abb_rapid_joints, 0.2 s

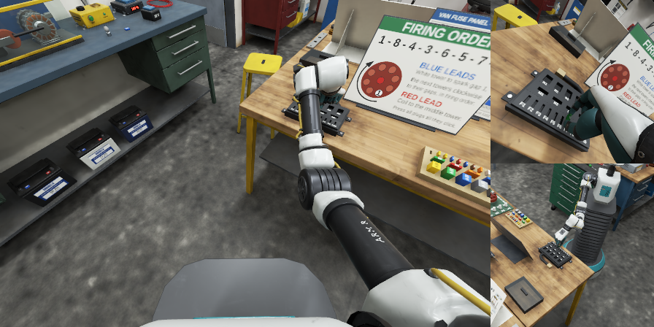R joints 55 0 63 -22 -81 32, 687 -291 72, 3 -2 -100, 81 -58 4, 5, tips 16 34 124, 15 62 125, 6 45 63, -10 43 56, -22 42 51. Torso joints 301. Base. Camera 103 -4 530, 59 -1 -81, -1 -100 0
MoveAbsJ [55.4,-0.2,63.0,-21.9,-81.5,32.3], vmax, fine, tool0;
g_MoveTo 4.6;
Set_thumb [16.0,33.7,124.1];
Set_index [15.3,61.5,124.8];
Set_middle [6.4,45.0,63.0];
Set_ring [-10.5,42.5,55.6];
Set_little [-22.1,42.2,50.7];
Set_torso [300.8];
Set_base [0.0,0.0,0.0];

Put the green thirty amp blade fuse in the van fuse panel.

MoveAbsJ [54.5,-0.2,62.3,-22.0,-79.9,32.9], vmax, fine, tool0;
g_MoveTo 0.0;
Set_thumb [17.9,56.5,115.2];
Set_index [19.3,38.8,115.1];
Set_middle [6.4,45.1,63.2];
Set_ring [-10.7,42.8,55.4];
Set_little [-21.6,41.7,51.0];
